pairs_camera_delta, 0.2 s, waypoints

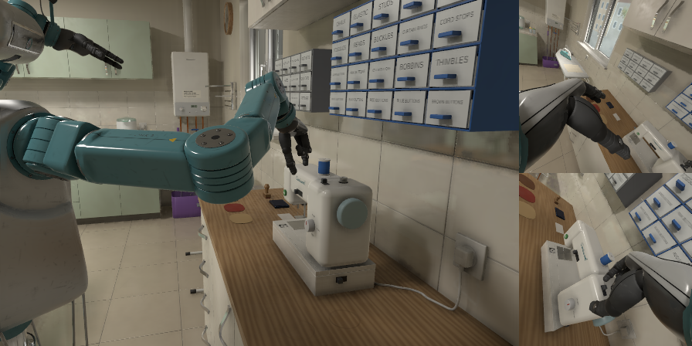R 99 -21 883, 21 94 25, 54 -33 77, 31, tips 15 15 124, 15 78 125, 7 44 74. L -419 -321 998, 88 47 4, -2 13 -99, 96, tips 15 12 123, 21 -106 124, 4 -106 125. Camera 503, 0 -98 -21

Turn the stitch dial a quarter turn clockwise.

R: position x=-14 y=+11 z=+0 rotation rx=-3.7 ry=-6.1 rz=-6.0 grip=-1 thumb thumb_x=+0 thumb_y=+0 thumb_z=+0 index index_x=+0 index_y=+0 index_z=+0 middle middle_x=+0 middle_y=+0 middle_z=-1 | L: position x=+0 y=+0 z=+0
